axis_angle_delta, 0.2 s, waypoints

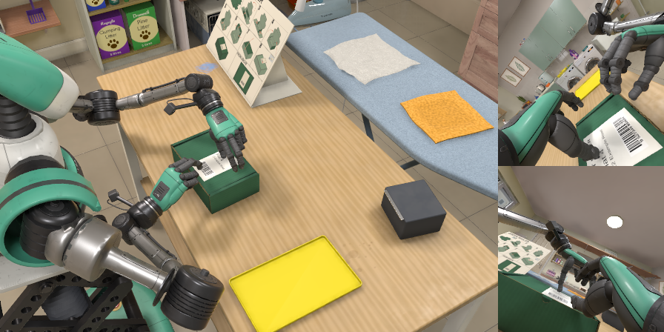R 394 -37 112, 86 32 -40, 42 3 91, 26, tips 15 26 124, 24 67 125, 6 67 125, -10 40 66, -22 39 60. L 501 -41 107, 10 -36 -93, 2 93 -36, 81, tips 18 5 124, 24 -91 125, 6 -91 125, -10 -40 66, -22 -39 60. Base. Camera 131 -896 1026, 31 63 -71, 88 -47 -3

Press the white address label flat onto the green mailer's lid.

right position: 0.9 -4.6 0.1; rotation: 0.59 -0.80 -0.04 0.1; gripper: 2.6; thumb: 0.0 0.0 0.0; index: 0.0 0.0 0.0; middle: 0.0 0.0 0.0; ring: 0.0 0.0 0.0; little: 0.0 0.0 0.0
left position: -2.6 -0.2 0.2; rotation: -0.99 0.07 0.11 0.7; gripper: 8.0; thumb: -0.1 -0.4 0.0; index: 0.0 0.0 0.0; middle: 0.0 0.0 0.0; ring: 0.0 0.0 0.0; little: 0.0 0.0 0.0
